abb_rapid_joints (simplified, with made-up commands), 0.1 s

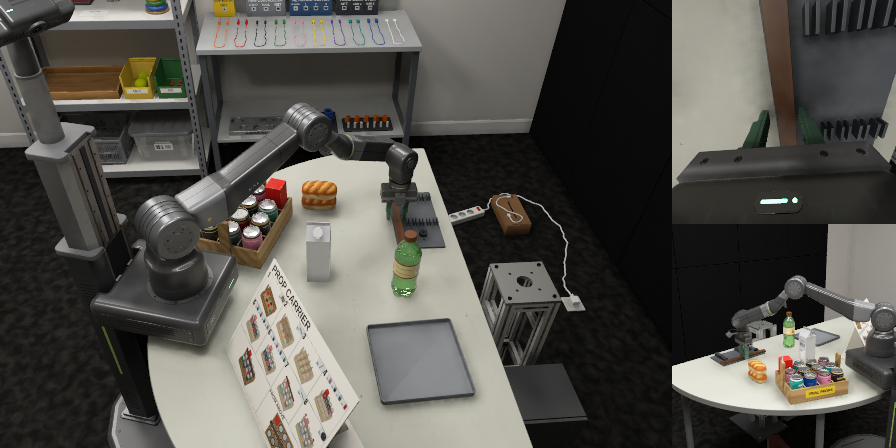R joints -52 80 34 0 66 -54, 560 531 22, 0 0 -100, 96 27 0, 39. Torso joints 478. Base. Camera 649 -879 1184, -15 74 -65, 98 22 2
MoveAbsJ [-51.8,80.4,33.5,0.1,66.0,-53.6], v10, fine, tool0;
g_MoveTo 39.2;
Set_torso [477.8];
Set_base [0.0,0.0,0.0];

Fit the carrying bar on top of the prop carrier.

MoveAbsJ [-51.9,80.5,33.3,0.0,66.2,-53.6], v10, fine, tool0;
g_MoveTo 15.3;
Set_base [0.0,-0.1,0.0];
